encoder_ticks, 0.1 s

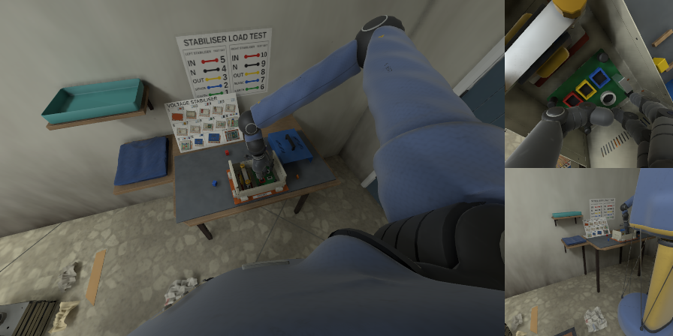R joints 97 33 -127 119 -70 -13 -141, 600 -239 846, 1 -21 -98, 70 -70 16, 21, tips 0 21 142, 15 80 177, -15 50 178. Torso joints 784. Base. Head -17 53. Camera 127 -27 1591, 58 -18 -80, -29 -96 0
3155,2428,601,3401,1253,1905,441,21,0,21,142,15,80,177,-15,50,178,784,0,0,2048,1853,2648

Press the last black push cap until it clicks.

3160,2440,607,3396,1257,1930,419,16,0,22,139,15,70,180,-15,50,178,783,0,0,2048,1852,2648
